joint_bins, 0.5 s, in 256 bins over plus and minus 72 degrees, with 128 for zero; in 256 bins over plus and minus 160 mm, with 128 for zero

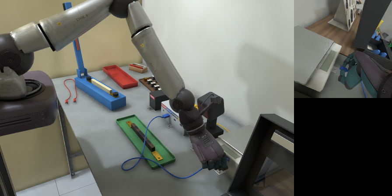R joints -1 69 -35 90 45 5 44, 578 -285 41, 30 9 -95, 1 -100 -8, 2, tips 18 35 106, 18 57 108, 6 46 62, -10 43 55, -22 42 51. Torso joints 771. Base. Camera 127 -727 583, 38 80 -46, 90 -43 0

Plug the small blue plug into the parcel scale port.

128 129 128 127 128 128 129 1 128 128 128 128 128 128 128 128 129 128 128 128 128 128 128 128 128 128 128
